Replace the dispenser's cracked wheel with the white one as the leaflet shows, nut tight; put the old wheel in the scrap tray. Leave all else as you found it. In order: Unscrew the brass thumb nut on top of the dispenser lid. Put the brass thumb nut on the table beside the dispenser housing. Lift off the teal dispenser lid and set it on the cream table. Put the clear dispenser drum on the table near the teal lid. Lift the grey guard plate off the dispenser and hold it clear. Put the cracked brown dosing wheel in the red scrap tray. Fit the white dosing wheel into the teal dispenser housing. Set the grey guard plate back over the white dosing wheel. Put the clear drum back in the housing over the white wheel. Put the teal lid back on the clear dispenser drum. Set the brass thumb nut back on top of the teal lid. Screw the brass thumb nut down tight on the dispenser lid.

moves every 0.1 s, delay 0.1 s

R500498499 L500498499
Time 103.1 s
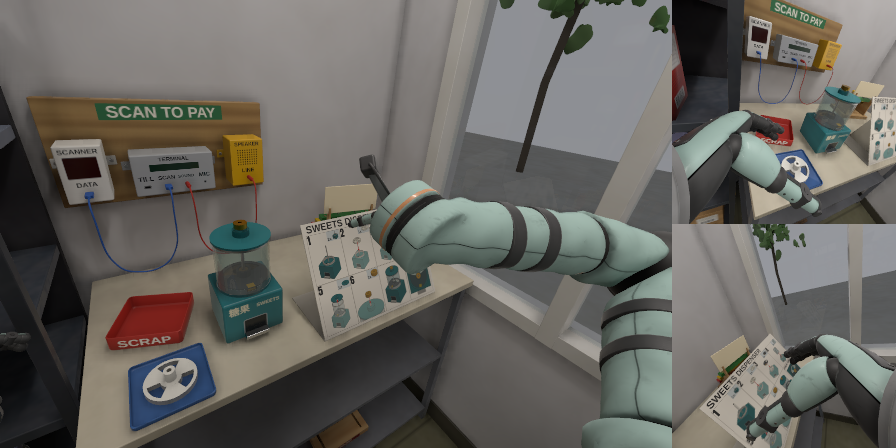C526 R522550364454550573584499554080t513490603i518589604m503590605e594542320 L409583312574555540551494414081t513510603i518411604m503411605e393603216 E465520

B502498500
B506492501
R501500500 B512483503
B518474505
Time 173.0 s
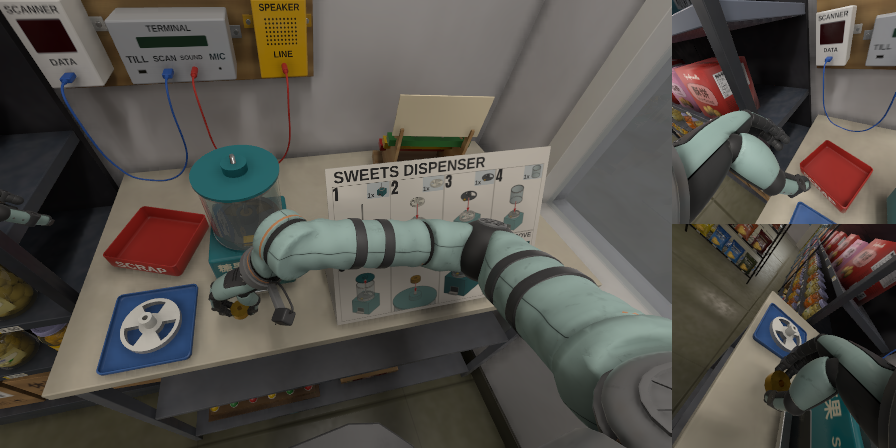C549 R464625308500600500400500506023t512521604i517556605m503558605e560588316 L408570315525582551590500456046t513490605i518432605m503431605e374571234 E481542

R501525499501507500500
R501521500
R501515500
R501510499
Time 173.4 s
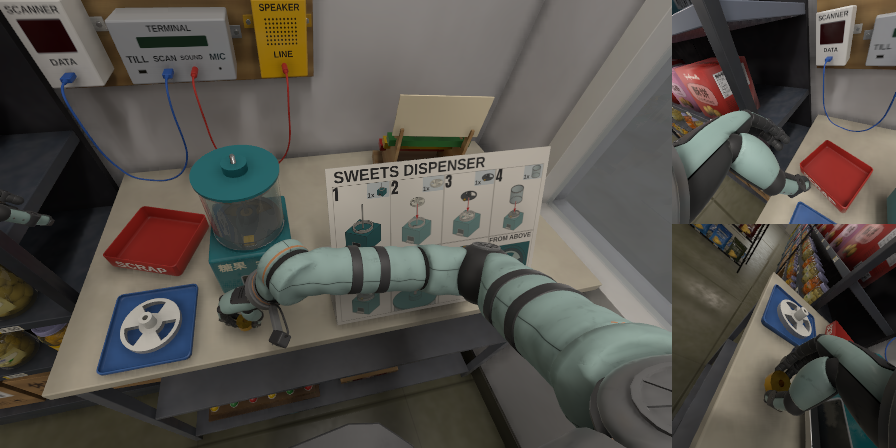C549 R464636308501600500401500514023t512521604i517556605m503558605e560596311 L408570315525582551590500456046t513490605i518432605m503431605e374571234 E481542

R501504499
hold
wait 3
R500499500t502515497m500495499
R500499501
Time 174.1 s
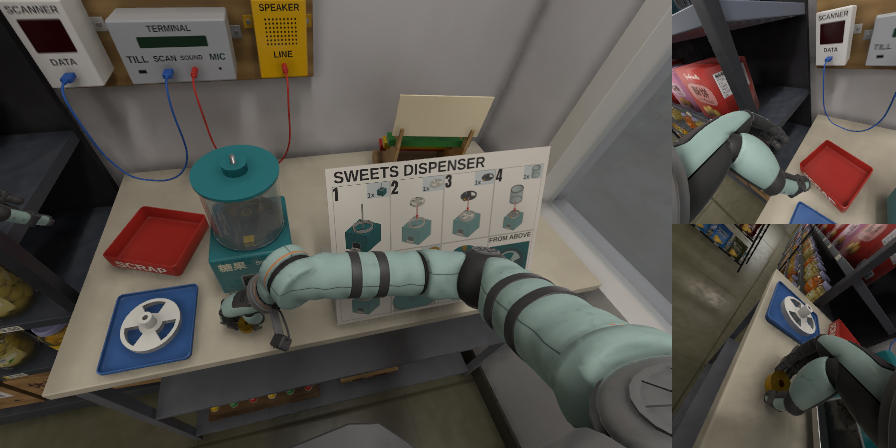C549 R464638308500600500401500514023t512521604i517556605m503558605e560597310 L408570315525582551590500456046t513490605i518432605m503431605e374571234 E481542

hold
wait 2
R501500499t501507498i500495499m500497499
Rt500499500i500499500m500499500
Ri500501500m500501500
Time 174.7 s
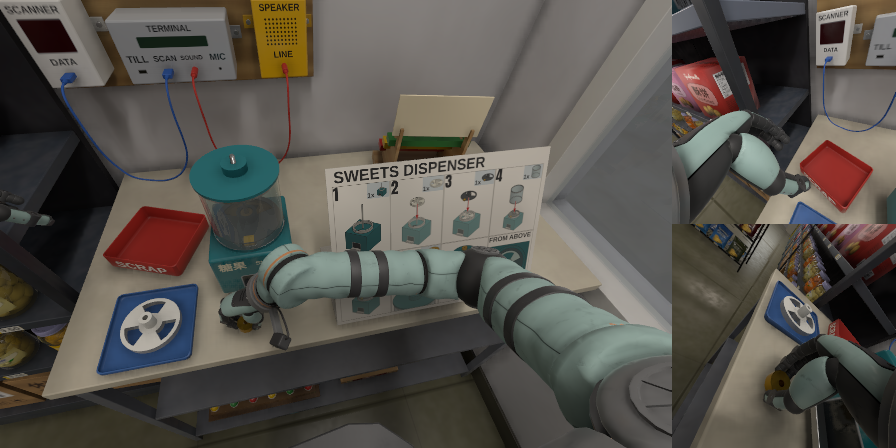C549 R464638308500600500401500514024t513521604i518557605m503558605e560597310 L408570315525582551590500456046t513490605i518432605m503431605e374571234 E481542

Rt500499500i500502500m500502500
Rt500499500i500503500m500503500
Rt500498500i500503500m500503500
R501498499500501501500t500491500i500508500m500508500
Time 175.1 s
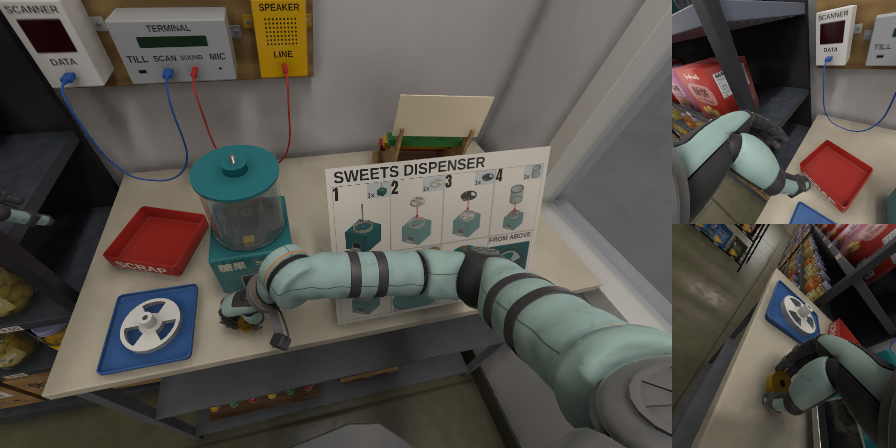C549 R464638308500600500401500514028t513519605i518559605m503560605e560597310 L408570315525582551590500456046t513490605i518432605m503431605e374571234 E481542

Rt500487500i500513500m501513500
R501498500500500500500t500484500i500516500m501516500
Rm501511500
R501499499i500507500
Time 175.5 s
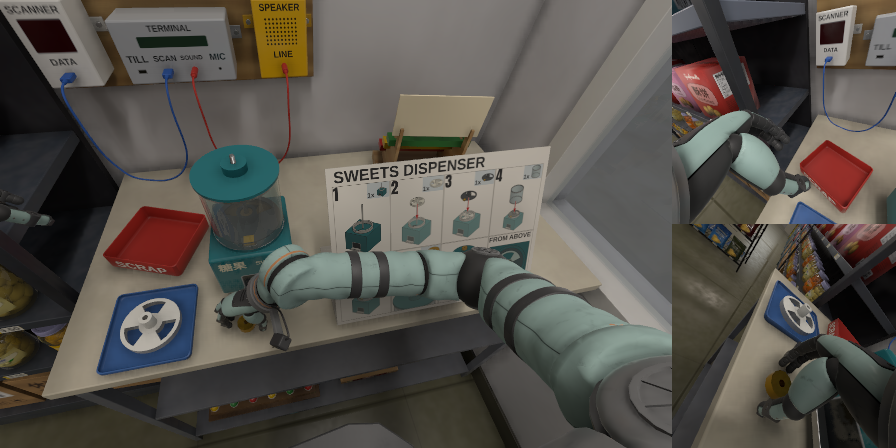C549 R464638308500600500401500514055t512506605i518573605m503574605e560597310 L408570315525582552590500456046t513490605i518432605m503431605e374571234 E481542

hold
hold
hold
R501493499
R501482499500502501500
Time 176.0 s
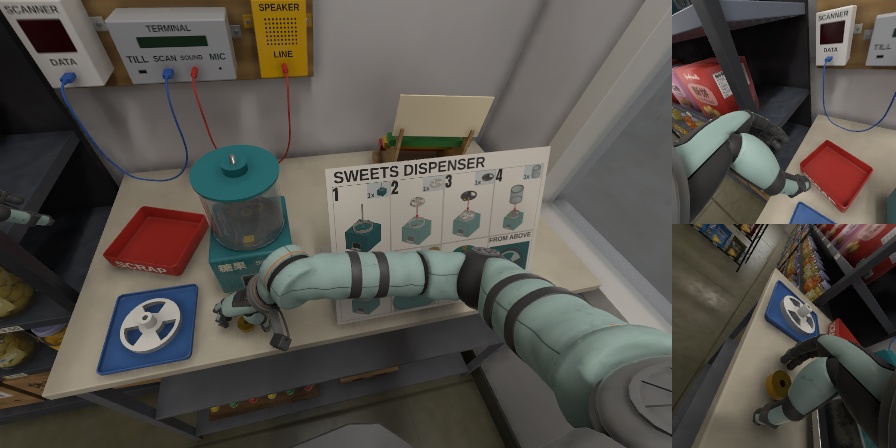C549 R464638308500600500401500514064t512501605i518578605m504577605e560597310 L408570315525582551590500456046t513490605i518432605m503431605e374571234 E481542

R502472498499506502500
R505465497497511503500
R508461497496515504500
R509459498496516504500
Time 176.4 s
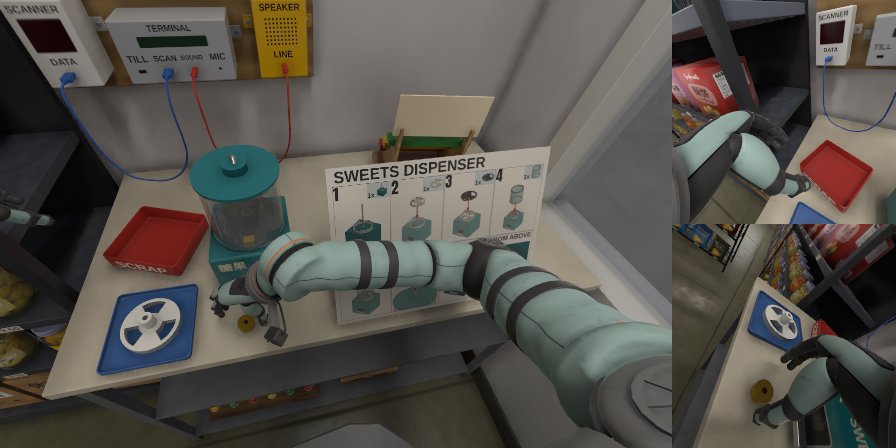C549 R465626307496600498404497526064t512501605i518578605m504577605e561594312 L408570315525582551590500456046t513490605i518432605m503431605e374571234 E481542

R509459500497516504500
R510460501497517504500
R510460502496517504500
R510461503496516504500
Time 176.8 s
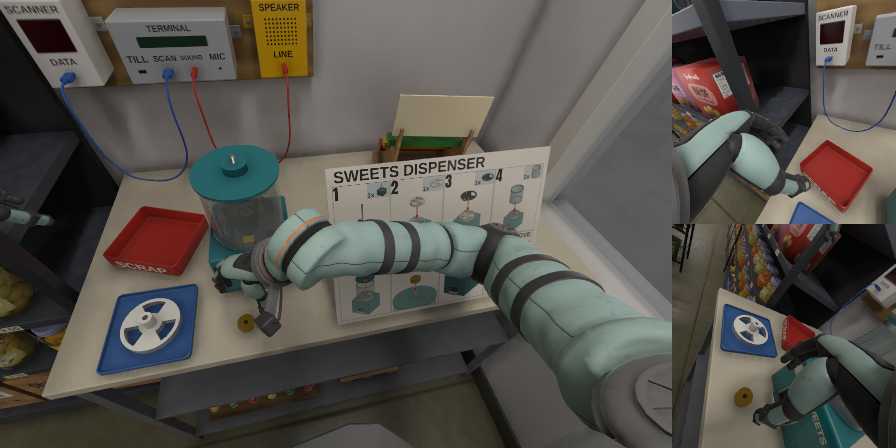C549 R469608307489599494414493550064t512501605i518578605m504577605e563589315 L408570315525582551590500456046t513490605i518432605m503431605e374571234 E481542

R510461505496516504500e500481510
R510460506496516504500e499478510
R510461507496516504500
R510461509497516504500
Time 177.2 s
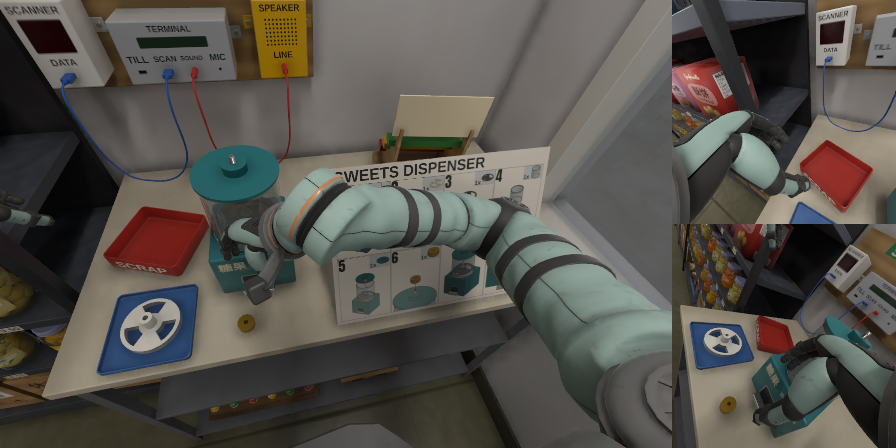C549 R472591310481598492429492570064t512501605i518578605m504577605e563580320 L408571315525582552590500456046t513490605i518432605m503431605e374572234 E481542

R509462511497516504500
R508463513496516505500
R507464517496517505500
R505465521497517504500e502471506
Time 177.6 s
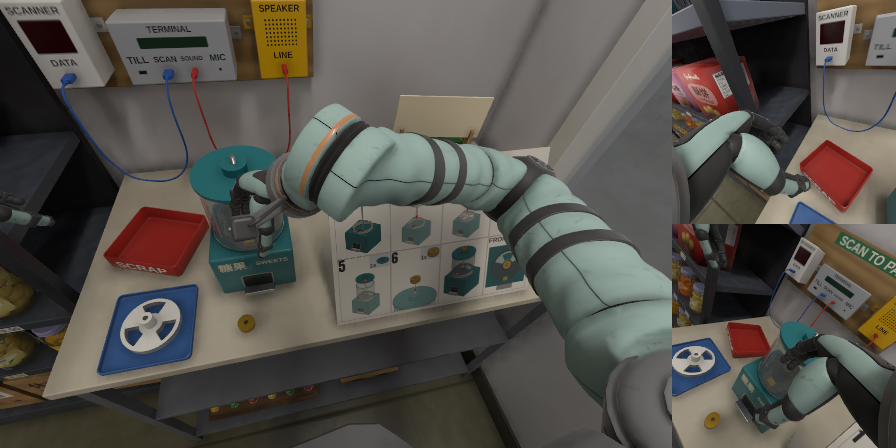C549 R476575316472596493449492586064t512501605i518578605m504577605e564566325 L408571315525582551590500456046t513490605i518432605m503431605e374572234 E481542

R503470525497516504500e499478503
R499476529496516504500e497483502
R495483533496516504500e494489502
R492491535497516504500e490497501
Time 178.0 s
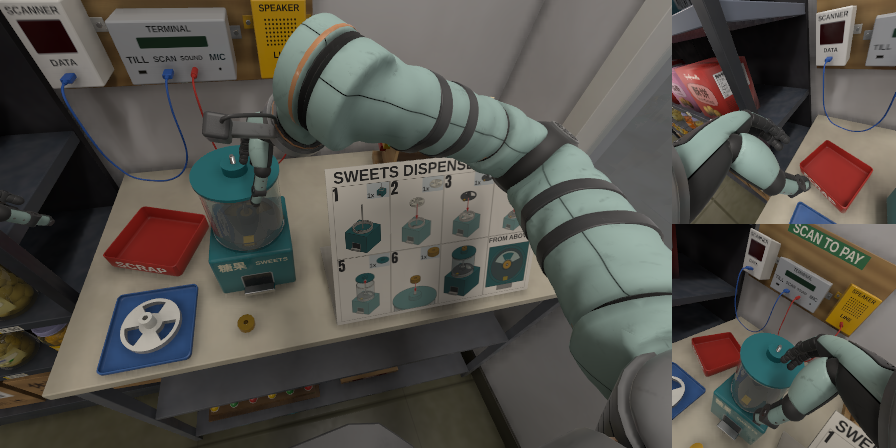C549 R475563328464593495473495596064t512501605i518578605m504577605e564554326 L408570315525582552590500456046t513490605i518432605m503431605e374571234 E481542

R490498533498516504500e487503501
R489504528498514504500
R489508523498512504500
R491508519499510503500
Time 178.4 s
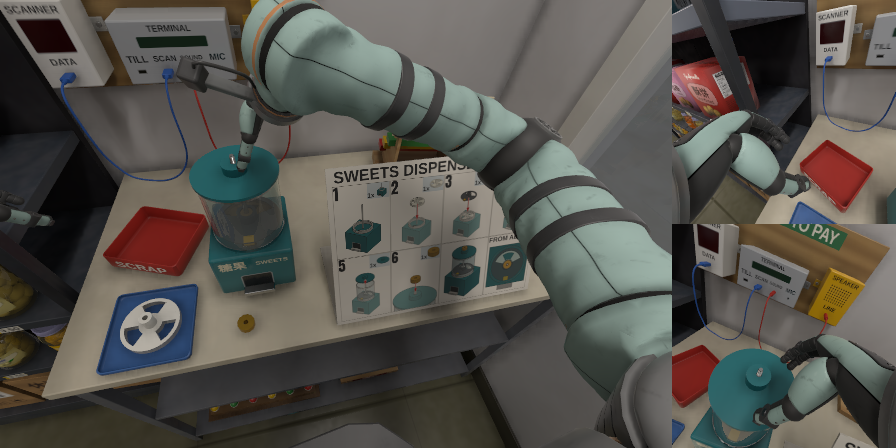C549 R471563342459591499495499600064t512501605i518578605m504577605e559553327 L408570315525582551590500456046t513490605i518432605m503431605e374571234 E481542

R494506512500506502500
R498502504500503501500
hold
hold
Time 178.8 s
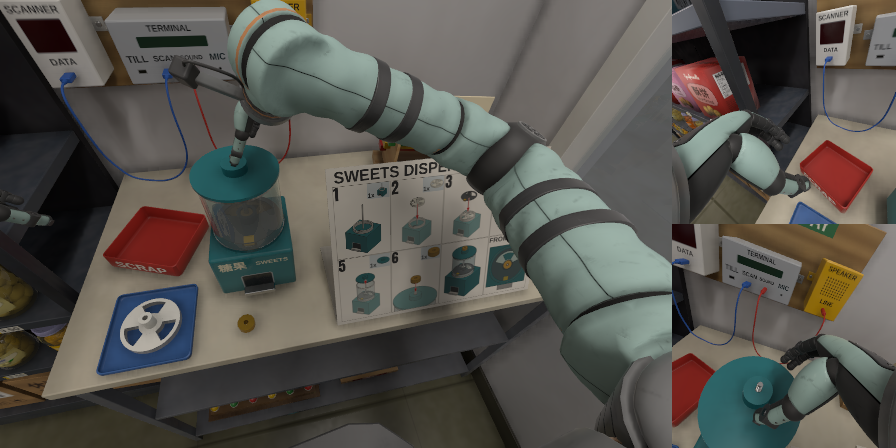C549 R468566347457590501504500600064t512501605i518578605m504577605e556555327 L408570314525582551590500456046t513490605i518432605m503431605e374571234 E481542

hold
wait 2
R501498498
hold
hold
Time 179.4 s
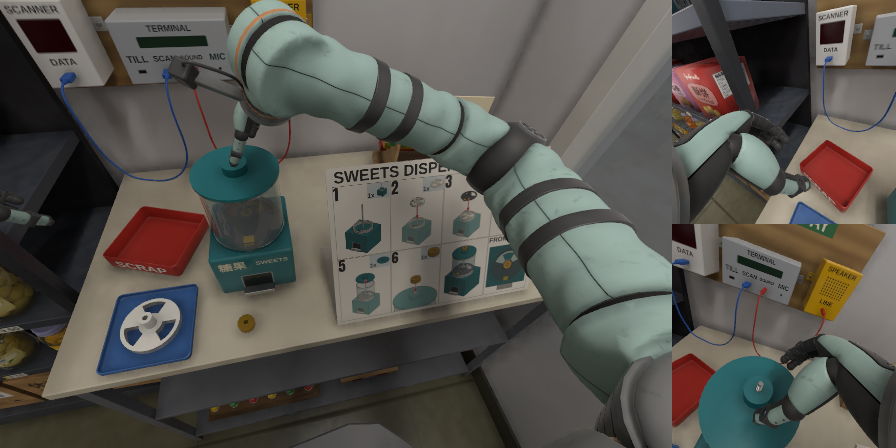C549 R468565347456590501503500600064t512501605i518578605m504577605e556555327 L408570314525582551590500456046t513490605i518432605m503431605e374571234 E481542

hold
R497506499500499500500t500505500i500495500m500495500
R494514500
R493516500i500495500m500495500
R494514499t500504500i500495500m500495500
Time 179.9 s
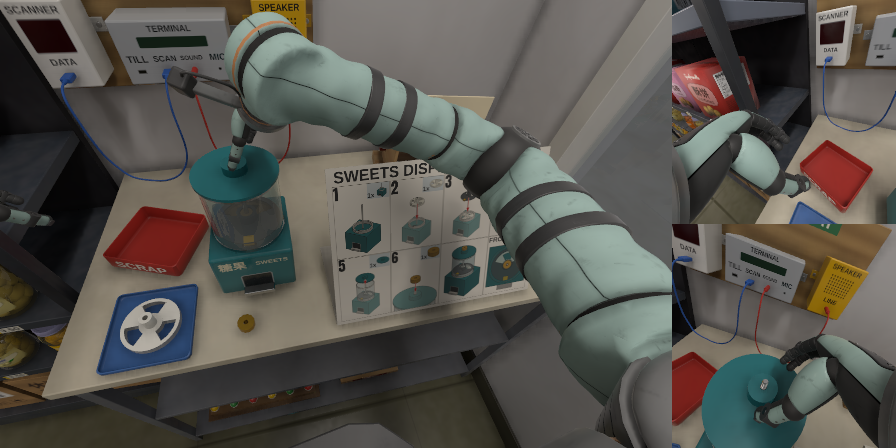C549 R466569347457590501502500600057t513504605i518574605m504574605e554557326 L408570315525582551590500456046t513490605i518432605m503431605e374571234 E481542

R495511499t500504500i500495500m500495500
R497508499t500504500i500495500m500495500
R499504499t500504500i500495500m500495500
Rt500504500i500495500m500495500
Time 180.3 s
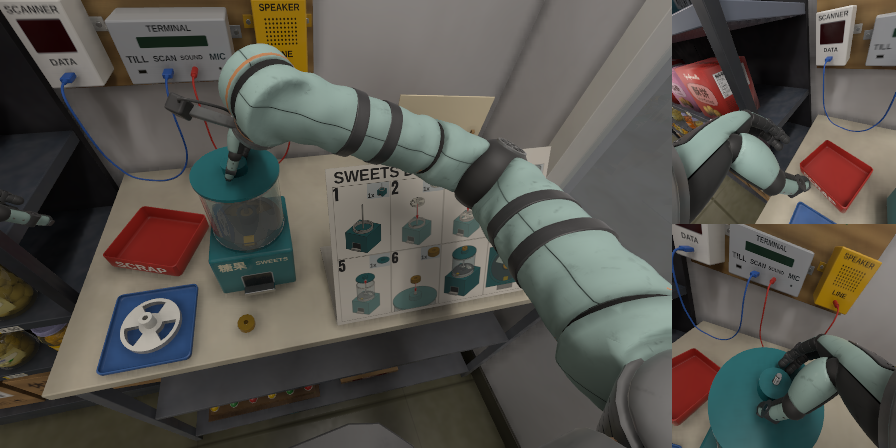C549 R464574347457590501503500600048t513508605i518569605m504569605e553561326 L408570314525582551590500456046t513490605i518432605m503431605e374571234 E481542

Rt500504500i500495500
Rt500504500i500495500m499495500
Rt500504500i500495500m499495500
Rt500504500i500495500
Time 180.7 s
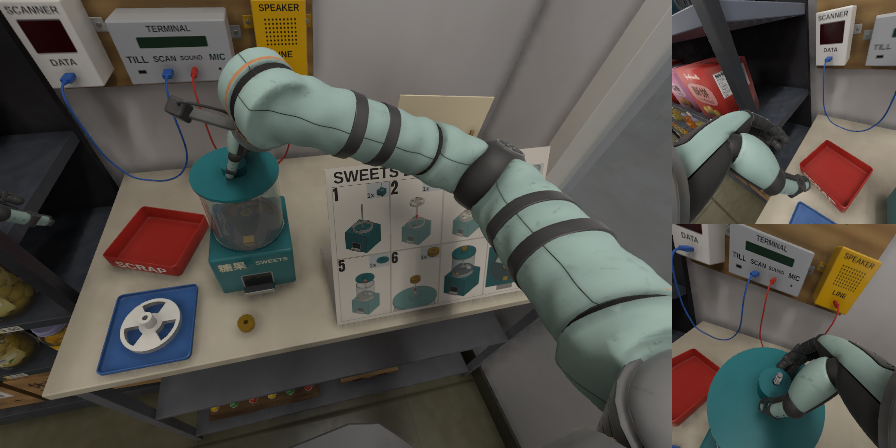C549 R464575347457590502503499600039t513512605i518563605m504566605e552561326 L408570315525582551590500456046t513490605i518432605m503431605e374571234 E481542

Rt500499500i501500500m500495500
R501500499t500499500m500495500
hold
Ri499500500m500496501
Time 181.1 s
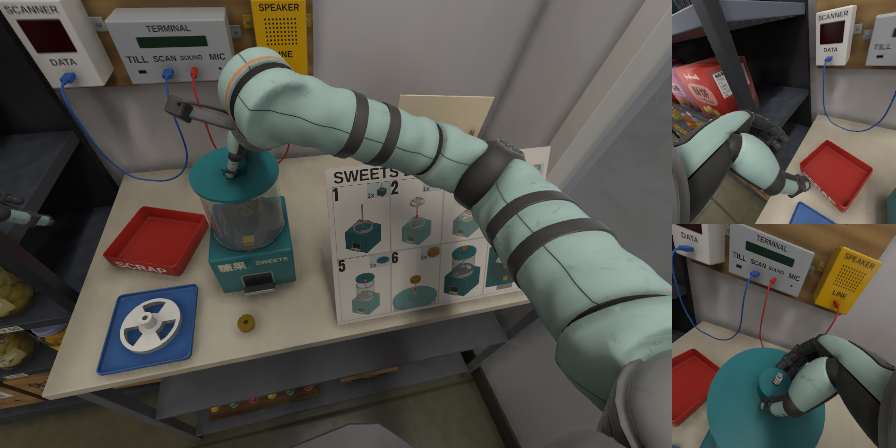C549 R464575347457590502503500600037t513512605i518563606m504561605e553561326 L408570315525582551590500456046t513490605i518432605m503431605e374571234 E481542

Ri499500500m500496501
Rm500496500
Rt500505499i500496499m499499499
Rt501513498i500492498m499497498
Rt501520496i500488497m500495498
Rt501520496i500488497m500493498
Rm500493499
Ri499488497
hold
R500498499
R500492499
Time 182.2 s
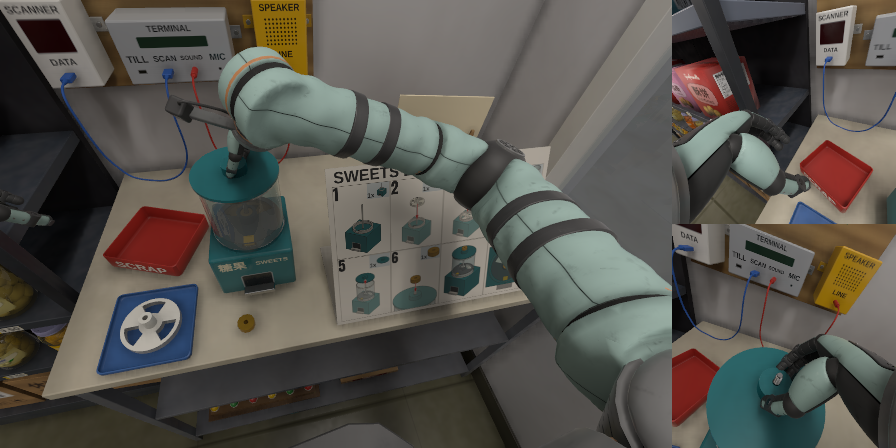C549 R464575347457590501503500600032t513515604i517560605m504559605e553561326 L408570315525582552590500456046t513490605i518432605m503431605e374571234 E481542

R501482499t501516497i500490498m500495499
R502470498t502514498i500491499
R504462499t502516497i500490498m500494498
R518462504500501500500t502514497i500491498m500495498
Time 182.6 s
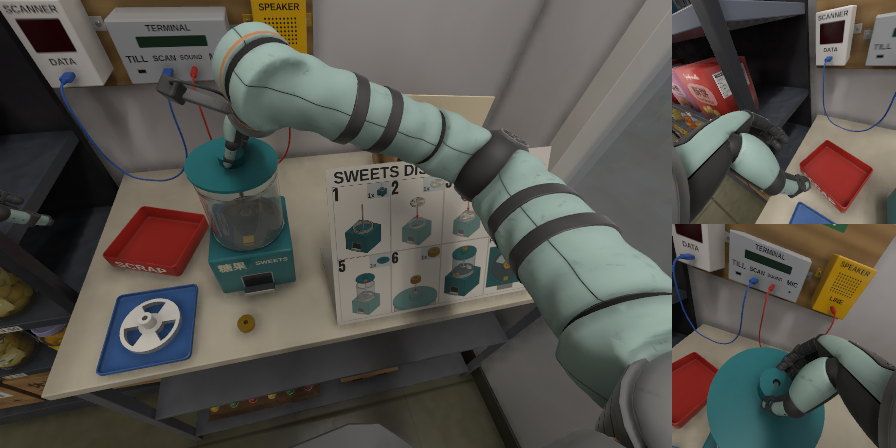C549 R464568347457590501503500600032t512515604i517561605m503559605e552556326 L408570314525582551590500456046t513490605i518432605m503431605e374571233 E481542

R534467509t502516497i500490498m500494499
R546479513500502500500t502518496i500488497m501494498e535495499
R552489514500503500500t502519496e540503496
R554495514500503500500m500493498e544506493
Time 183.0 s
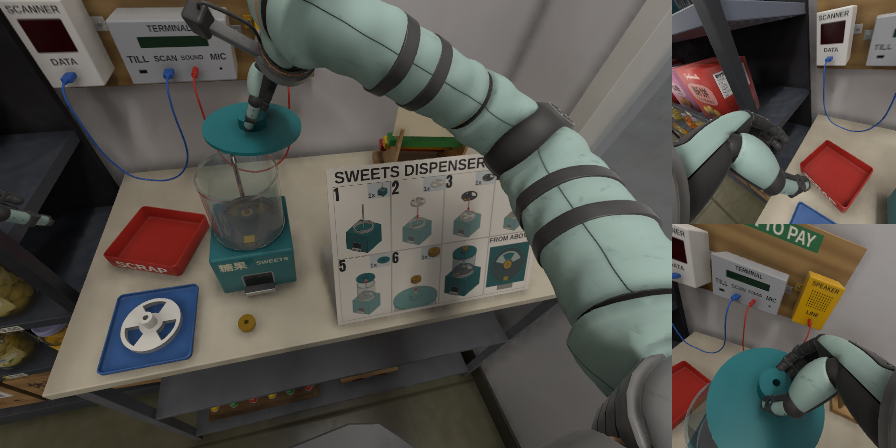C549 R476555351457590502504500600032t512515604i517560605m503559605e562549327 L408570314526582552590500456046t513490605i518432605m503431605e374571234 E481542

R554498514500503500500e544506490
R553499514500503500500e543507487
R553498514500503500500e542506484
R553499514500503499500e540505482
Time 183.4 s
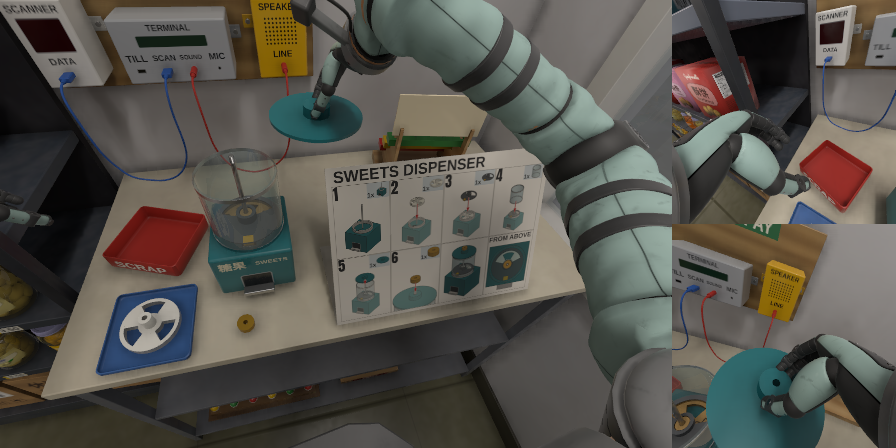C549 R499554357456590504509500600032t512515604i517560605m503559605e581551322 L408570314525582551590500456046t513490605i518432605m503431605e374571234 E481542

R553499513500503499500e536505481
R553499513500503499500e533505480
R552499514
R552498514500503500500
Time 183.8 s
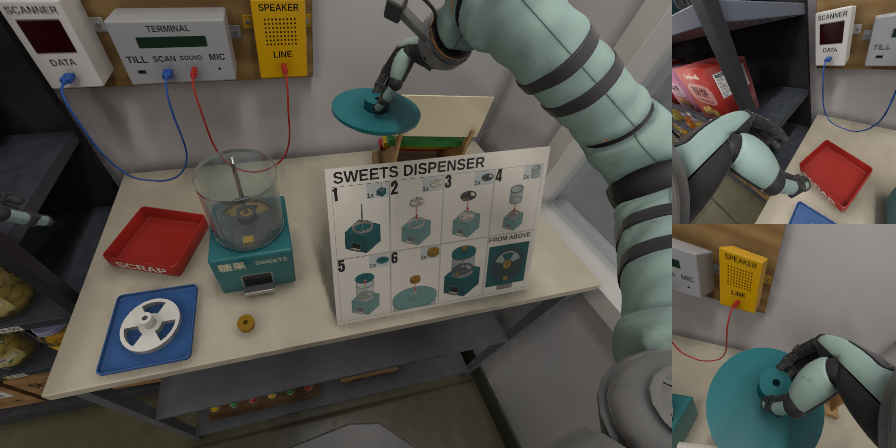C549 R522554364457590506513500599032t512515604i517560605m503559605e598553313 L408570315525582551590500456046t513490605i518432605m503431605e374571234 E481542

R552498513500503500500
R552498513500503499500e521504480
R553498514500503499500e516505483
R552499514500503500500e514505484
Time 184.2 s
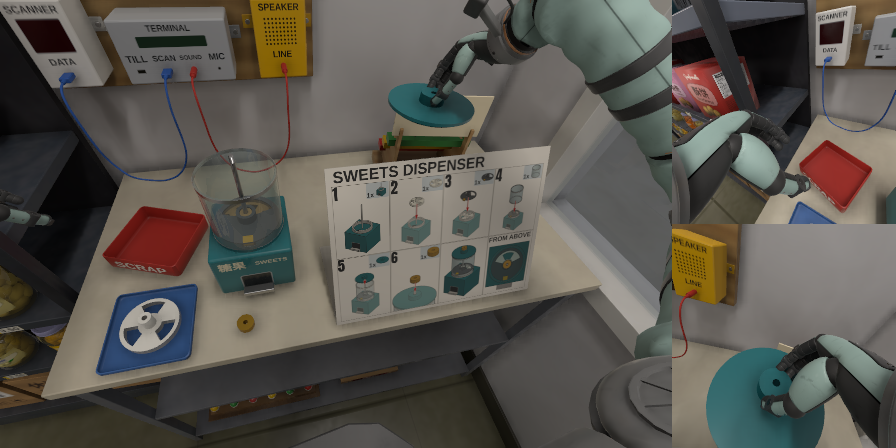C549 R545554370457590507516500599032t512515604i517560605m503559605e610554303 L408570315525582551590500456046t513490605i518432605m503431605e374571234 E481542

R551499513500503500500e511504487
R552498513500503499500e508504490
R552498513501503499500
R551499513501503499500
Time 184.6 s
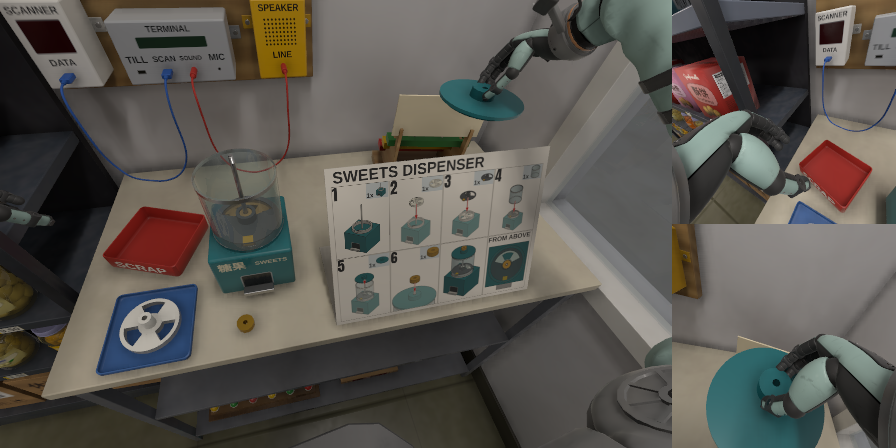C549 R569554377457590509520500598032t512515604i517560605m503559605e615556297 L408570315525582551590500456046t513490605i518432605m503431605e373571234 E481542

R551499513500503499500
R551498514500503500500
R551499514500503500500
R551503513500503499500e493499510
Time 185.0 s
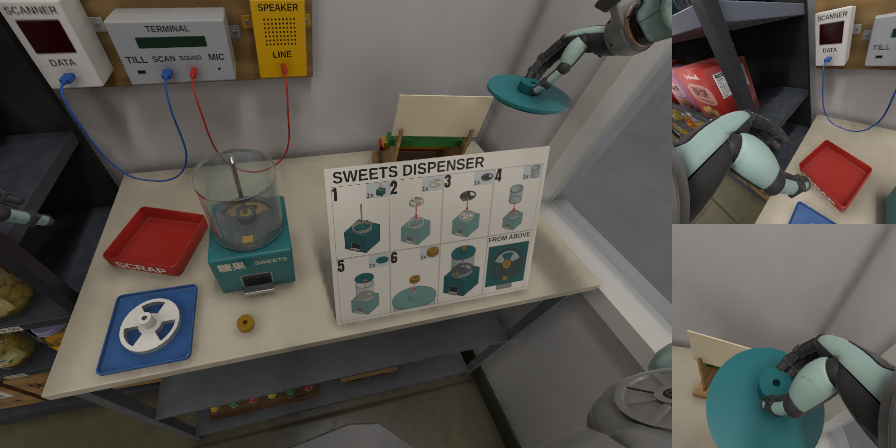C549 R592554384457590511524500597032t512515604i517560605m503559605e616555295 L408570315525582551590500456046t513490605i518432605m503431605e373571234 E481542

R549508513500503499500
R545517512500503500500
R540527510500504499500
R530538508500504499500
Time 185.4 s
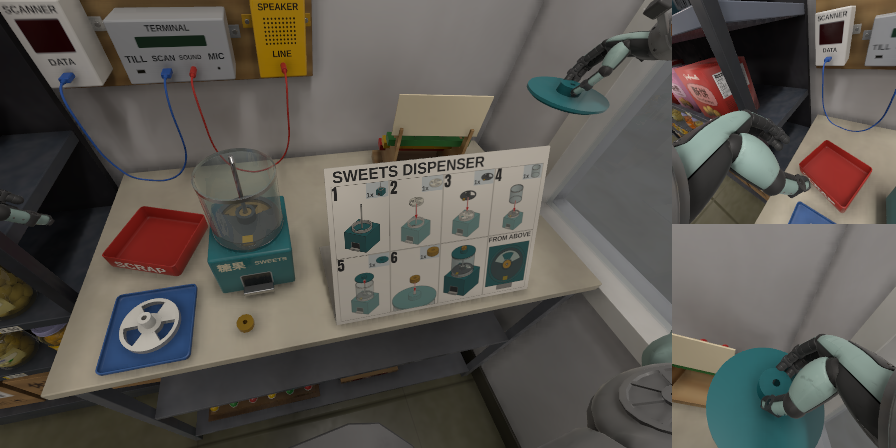C549 R616560390457590512528500596032t512515604i517560605m503559605e613555299 L408570315525582551590500456046t513490605i518432605m503431605e373571234 E481542

R520546505500504499500
R510551502500504499500
R503552500500503499500
R499552498500503500500
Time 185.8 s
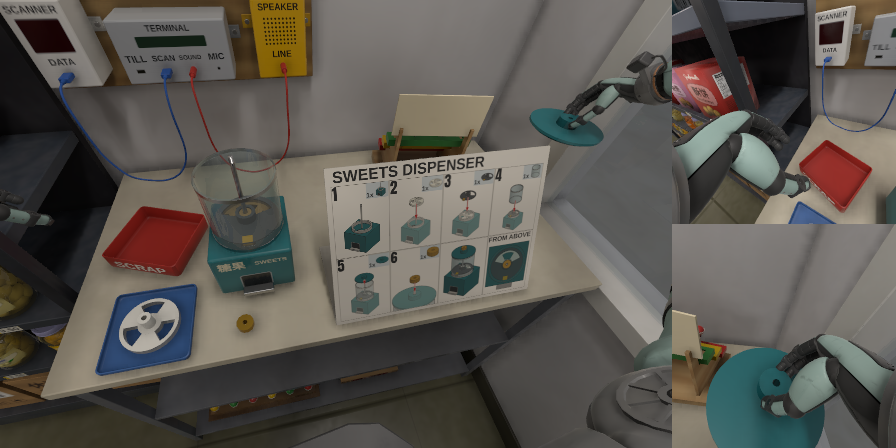C549 R624578392459590514533500594032t512515604i517560605m503559605e613562298 L408570315525582551590500456046t513490605i518432605m503431605e373571234 E481542

R498552498500503500500
R498552498500503500500
R497552497500503500500
R497549497
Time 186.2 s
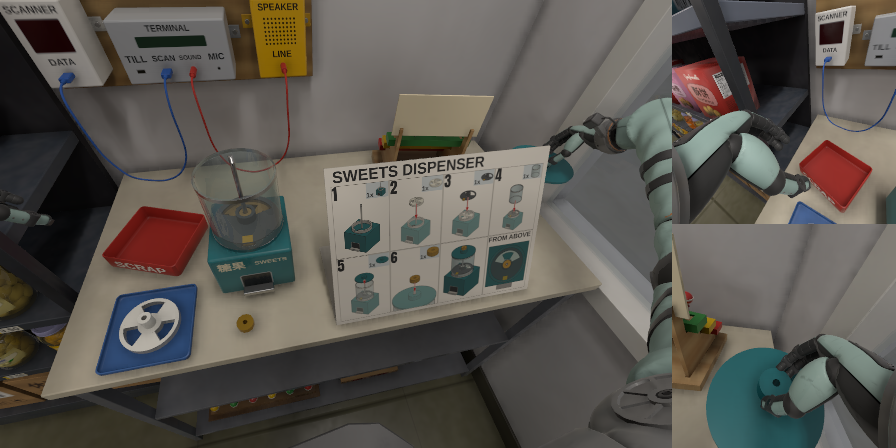C549 R624602393459590516537500593032t512515604i517560605m503559605e612575294 L408570315525582551590500456046t513490605i518432605m503431605e373571234 E481542

R496545498500502499500
R495539498500502499500t501519496m501494498
R495533497500502500500
R494527497
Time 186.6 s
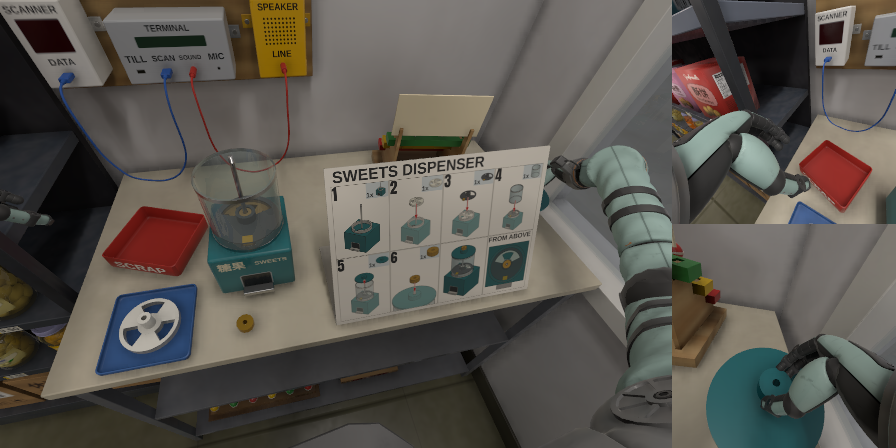C549 R623623392460590517540500592032t512515604i517560605m503559605e609584293 L408570315525582551590500456046t513490605i518432605m503431605e373571234 E481542

R494521497500501500500
R495515498
R497509498
R497503498
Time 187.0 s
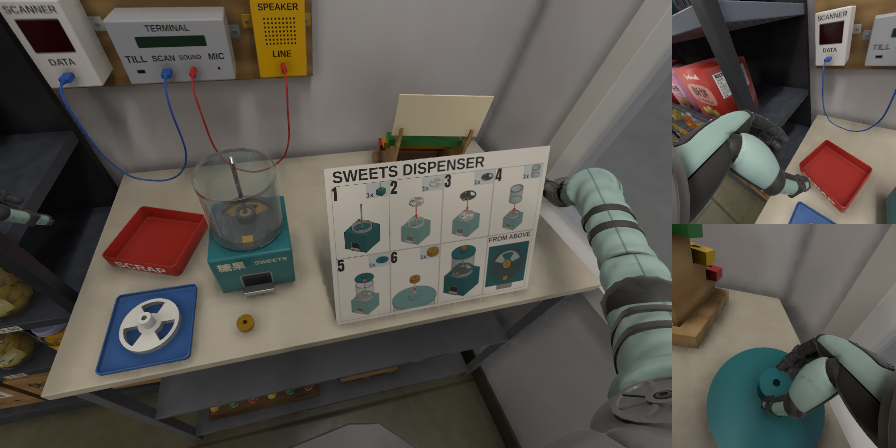C549 R621635392460590518541500591032t511515604i517560605m504559605e605589293 L408570315525582551590500456046t513490605i518432605m503431605e373571234 E481542

hold
hold
R500500499
hold
R500498499
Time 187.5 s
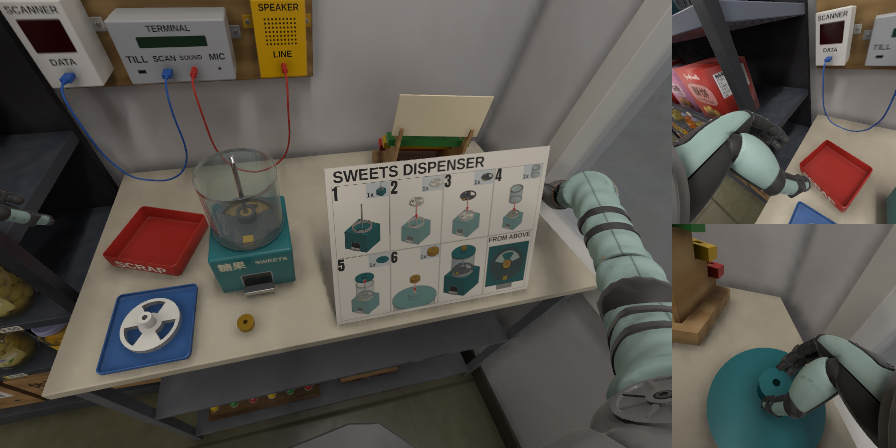C549 R621635392460590518541500591032t512515604i517560605m504559605e606589293 L408570315525582551590500456046t513490605i518432605m503431605e374571234 E481542

hold
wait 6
Rt503518496
Rt501509499i500495499m500497499
Rt500499500i500501500m500501500
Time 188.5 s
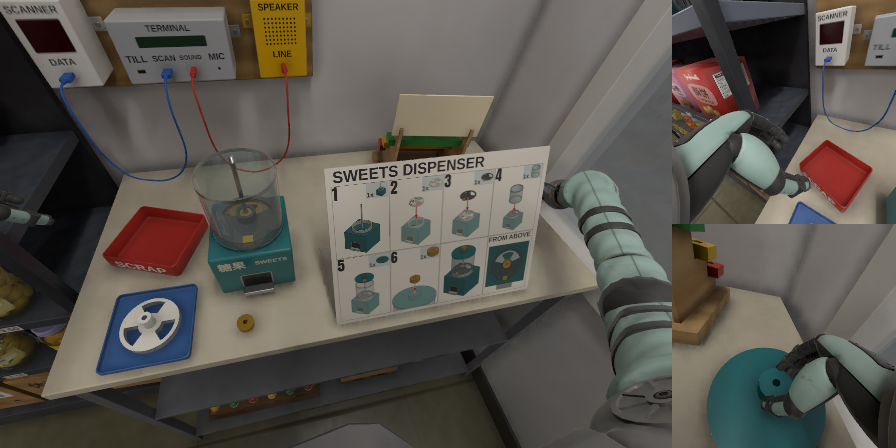C549 R621635392460590518541500591032t512515604i517560605m504559605e605589293 L408570315525582551590500456046t513490605i518432605m503431605e374571234 E481542

hold
Rt500498500i500502500m500502500
Rt500498500i500502500m500502500
Rt500497500i500503500m500504500
Rt500492500i500509500m500512500
Rt501493500i500510500m500516500
Rm499516500
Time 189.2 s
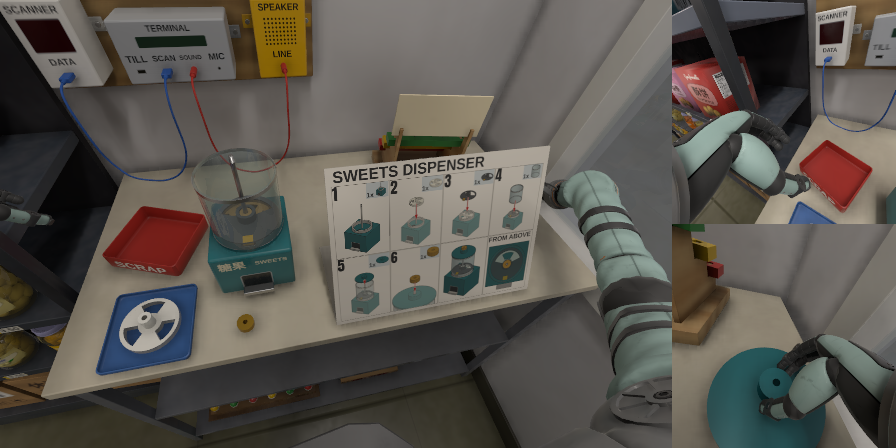C549 R621635392460590518541500591042t512510605i518565605m504564605e605589293 L408570315525582551590500456046t513490605i518432605m503431605e373571234 E481542

Rt501498500m499512500
hold
Ri500501500
R502492498m499500500
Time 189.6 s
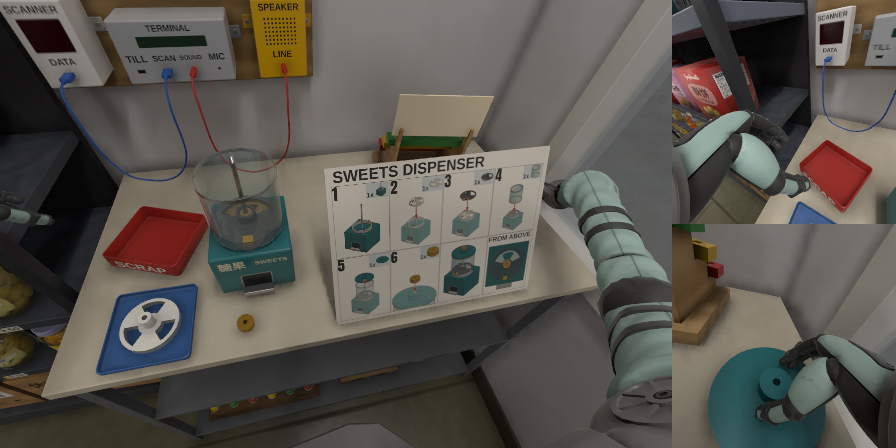C549 R621635392460590518541500591059t513505605i518573605m503580605e606589293 L408570315525582551590500456046t513490605i518432605m503431605e374571234 E481542

R507483496m499499500
R510470498501500500500m500495500
R510457503502499500500m501494500
R507449505503497501500
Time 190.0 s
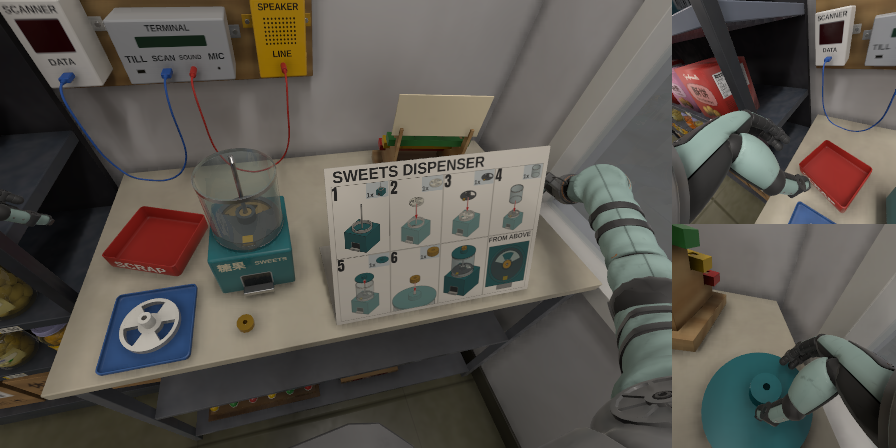C549 R623628391460590518541500591059t513505605i518573605m503579605e608586292 L408570315525582551590500456046t513490605i518432605m503431605e373571234 E481542

R503445505503497501500
R497445503503497501500
R490445500503497501500
R483447497503497500500
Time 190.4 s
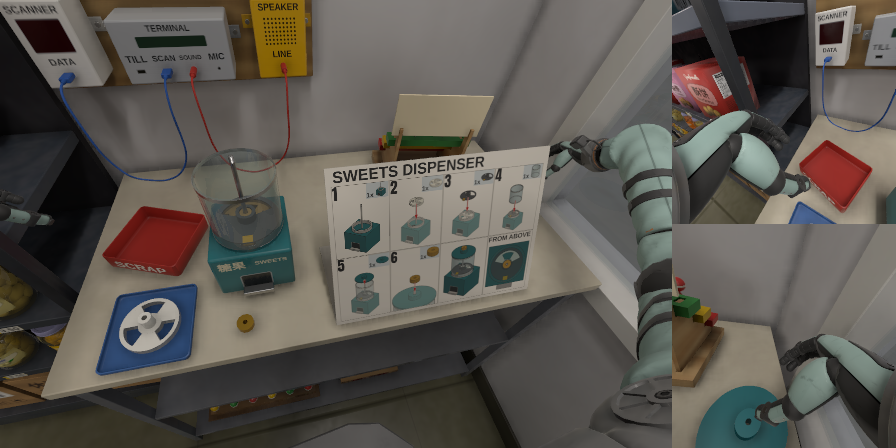C549 R625606394458589520537496593057t513505605i518574605m504574605e612577294 L408570315525582551590500456046t513490605i518432605m503431605e373571234 E481542

R477450495503497500500
R471454493503497501500
R465457491503497502500
R461461489503496501500
